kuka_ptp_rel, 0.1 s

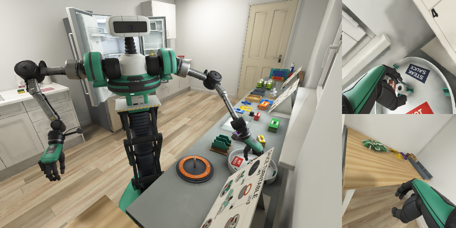R joints 34 99 -81 125 -8 -34 106, 350 -404 136, 18 -2 -98, 97 -17 18, 29, tips 15 25 124, 23 69 125, 7 69 126, -10 40 66, -22 39 60. L joints 33 67 -61 73 37 -37 67, 473 541 50, 0 1 -100, -82 -58 0, 37, tips 15 -21 124, 23 -73 125, 6 -73 125, -10 -40 66, -21 -39 59. Torso joints 399. Base. Camera 1007 -52 674, -87 24 -43, 28 96 -4

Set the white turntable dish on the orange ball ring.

R: GRIP(29.1)
L: GRIP(34.8)
L: SET_thumb({thumb_x -0.1, thumb_y -2.3, thumb_z 0.0})
L: SET_index({index_x 0.0, index_y 2.0, index_z 0.0})
L: SET_middle({middle_x 0.0, middle_y 2.6, middle_z 0.6})
